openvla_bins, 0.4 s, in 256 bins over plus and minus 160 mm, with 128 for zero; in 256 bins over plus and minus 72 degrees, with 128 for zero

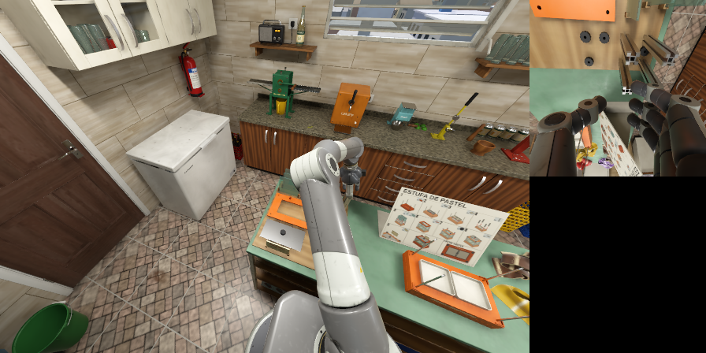R 450 77 927, 31 70 64, 37 -71 60, 35, tips 0 -30 176, 30 28 178, 0 28 178, -30 28 178. Base. Camera 934, 0 -70 -72

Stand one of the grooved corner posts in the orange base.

99 120 160 127 130 126 60 128 128 128 128 128 128 128 128 128 128 128 128 128 128 128
